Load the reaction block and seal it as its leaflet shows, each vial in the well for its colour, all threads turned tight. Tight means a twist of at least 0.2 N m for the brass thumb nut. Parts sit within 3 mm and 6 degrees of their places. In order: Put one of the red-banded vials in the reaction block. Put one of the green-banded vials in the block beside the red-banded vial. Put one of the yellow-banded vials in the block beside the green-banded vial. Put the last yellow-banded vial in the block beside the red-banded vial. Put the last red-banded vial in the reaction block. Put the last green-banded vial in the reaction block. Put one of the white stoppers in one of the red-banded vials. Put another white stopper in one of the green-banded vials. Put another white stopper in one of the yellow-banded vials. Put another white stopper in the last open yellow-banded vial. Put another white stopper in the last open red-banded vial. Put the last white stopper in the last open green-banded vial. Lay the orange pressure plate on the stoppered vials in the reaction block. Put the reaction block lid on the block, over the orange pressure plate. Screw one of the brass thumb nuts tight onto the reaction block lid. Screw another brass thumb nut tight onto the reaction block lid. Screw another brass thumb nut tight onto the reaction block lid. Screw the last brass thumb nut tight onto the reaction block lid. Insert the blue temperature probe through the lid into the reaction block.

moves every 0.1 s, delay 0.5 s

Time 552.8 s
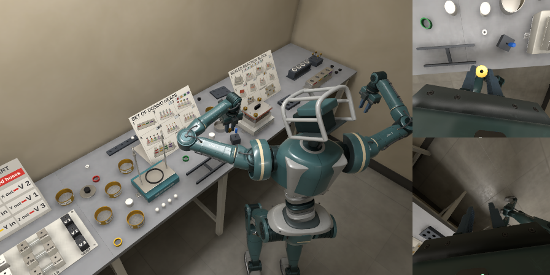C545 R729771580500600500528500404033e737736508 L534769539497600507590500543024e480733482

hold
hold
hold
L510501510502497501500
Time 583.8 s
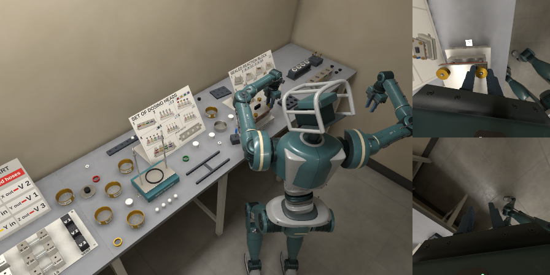C545 R736771581500600500523500403033e742736509 L597783606500600499541500409025e547731551

L500500500501559500500
L500500500501559500500
L500500500501559500500
L500500499501559499500
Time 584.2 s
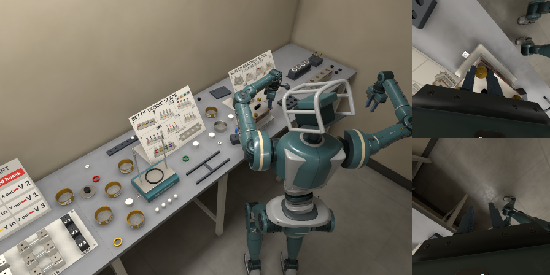C545 R736771581500600500523500403033e742736509 L597783606500600499460500408025e547733551

L499500499501559499500
L499500500500559500500
L499500500500559500500
L499500500501558500500
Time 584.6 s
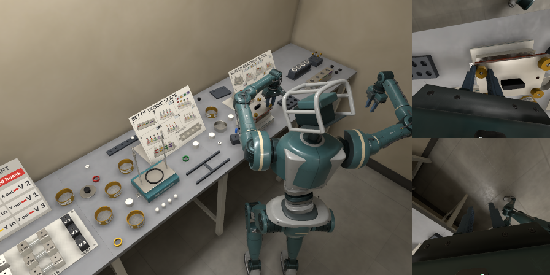C545 R736771581500600500523500403033e742736509 L598783606500600499404499473025e547734551

L499500500501559500500
L499500500501559500500
L499500500501559500500
L499500500501559501500
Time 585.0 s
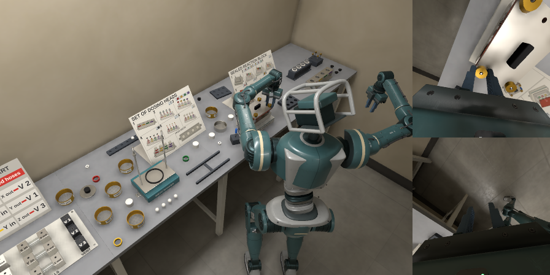C545 R736771581500600500523500403033e742736509 L598784606500600500418500558025e547734551

L499500500501558501500
L499500500501560500500
L499500501501559500500
L499500501501558500500
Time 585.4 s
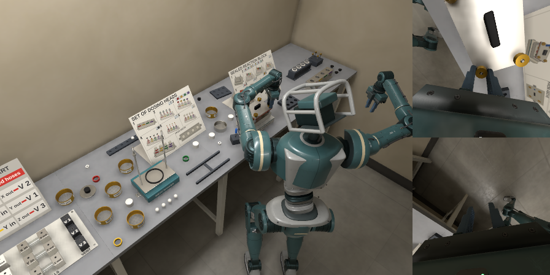C545 R736771581500600500523500403033e742736509 L598784606500600500492501600025e547735551

L499500501501559500500
L499500501501559500500
L499500501501558500500
L499500501501546500500
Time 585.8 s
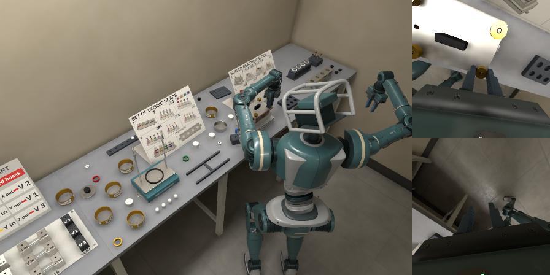C545 R736771581500600500523500403033e742736509 L598784606500600499573500569025e547736551

L499500501501522500500
hold
hold
L499500501500499500510
